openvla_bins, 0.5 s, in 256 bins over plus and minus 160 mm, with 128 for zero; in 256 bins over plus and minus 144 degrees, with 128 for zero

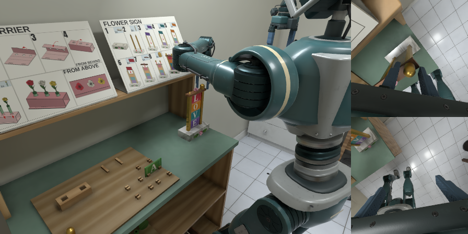R 446 -301 950, -1 88 47, 89 -20 40, 110. L 136 -155 1118, -1 88 47, 100 6 -8, 40. Base. Camera 639, 1 -88 -47

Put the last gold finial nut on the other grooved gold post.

128 128 128 128 128 128 255 115 106 95 128 123 125 100 128 128 128
